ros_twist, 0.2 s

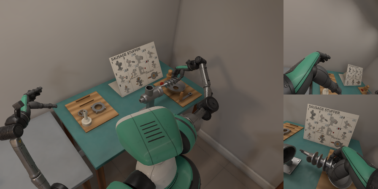R 332 -709 155, 11 43 -90, 95 -32 -4, 15, tips 17 30 123, 20 64 125, 1 58 127, -13 54 121, -28 88 110. L 599 84 430, -9 -93 -34, -97 16 -18, 96, tips 15 12 123, 21 -106 124, 4 -106 125, -13 -107 122, -28 -104 102. Base. Camera -92 430 1070, 39 -64 -67, -83 -55 4

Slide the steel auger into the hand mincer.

right_twist: {linear: {x: -0.085, y: -0.011, z: 0.018}, angular: {x: 0.26, y: -0.12, z: 0.41}}
right_gripper: {position: 0.000}
right_thumb: {thumb_x: 0.000, thumb_y: 0.000, thumb_z: 0.000}
right_index: {index_x: 0.000, index_y: 0.000, index_z: 0.000}
right_middle: {middle_x: 0.000, middle_y: 0.000, middle_z: 0.000}
right_ring: {ring_x: 0.000, ring_y: 0.000, ring_z: 0.000}
right_little: {little_x: 0.000, little_y: 0.000, little_z: 0.000}
left_twist: {linear: {x: 0.000, y: 0.000, z: 0.000}, angular: {x: 0.00, y: 0.00, z: 0.00}}
left_gripper: {position: 0.096}
left_thumb: {thumb_x: 0.000, thumb_y: 0.000, thumb_z: 0.000}
left_index: {index_x: 0.000, index_y: 0.000, index_z: 0.000}
left_middle: {middle_x: 0.000, middle_y: 0.000, middle_z: 0.000}
left_ring: {ring_x: 0.000, ring_y: 0.000, ring_z: 0.000}
left_little: {little_x: 0.000, little_y: 0.000, little_z: 0.000}
cmd_vel: {linear: {x: 0.000, y: 0.000}, angular: {z: 0.00}}
